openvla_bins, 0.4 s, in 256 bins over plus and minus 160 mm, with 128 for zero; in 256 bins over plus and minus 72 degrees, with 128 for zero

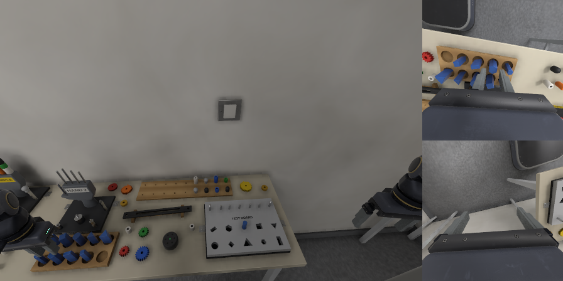R 496 249 510, 0 80 60, -99 -6 8, 110. L -491 332 517, 0 80 60, -99 9 -11, 30. Base. Camera 659, 0 -80 -60

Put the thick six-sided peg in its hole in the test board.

128 128 128 128 128 128 255 128 143 140 128 132 131 69 128 128 128
